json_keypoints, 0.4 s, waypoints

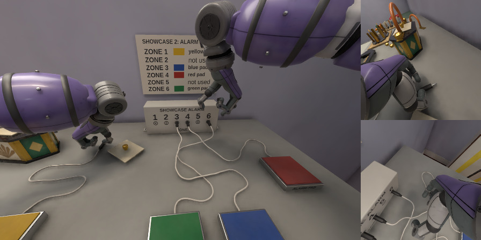R 583 -127 147, 17 34 -92, 2 -94 -34, 40, tips 15 9 115, 15 85 117, 6 44 74, -10 41 66. L 596 269 19, 24 2 -97, 7 -100 0, 11, tips 17 -29 107, 18 -65 108, 6 -43 74, -10 -40 66. Base. Head -3 26. Camera 228 -5 294, 89 -5 -45, -5 -100 0
{"right": {"points": [561.8, -167.5, 258.2, 582.2, -98.8, 157.4, 583.2, -155.0, 137.0], "thumb": [15.3, 9.4, 115.5], "index": [15.3, 84.6, 116.6], "middle": [5.7, 43.9, 73.7], "ring": [-9.8, 40.5, 66.0]}, "left": {"points": [567.1, 267.1, 135.2, 597.1, 253.8, 18.8, 595.1, 284.2, 18.8], "thumb": [17.0, -28.5, 106.6], "index": [17.5, -64.6, 107.8], "middle": [6.2, -43.5, 73.9], "ring": [-9.9, -40.2, 66.2]}, "base": [0.0, 0.0, 0.000], "head": [-0.052, 0.462]}

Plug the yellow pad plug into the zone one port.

{"right": {"points": [561.6, -167.6, 258.3, 581.9, -98.9, 157.5, 583.0, -154.9, 137.2], "thumb": [14.4, 10.1, 115.6], "middle": [5.7, 43.9, 73.8], "ring": [-9.8, 40.5, 66.1]}, "left": {"points": [572.5, 268.3, 108.8, 601.8, 254.8, -7.8, 599.6, 285.9, -7.8], "thumb": [16.9, -27.9, 105.5], "index": [17.6, -64.0, 106.9], "middle": [6.1, -44.3, 74.6], "ring": [-9.9, -40.0, 66.3]}, "base": [0.1, -0.4, 0.000]}
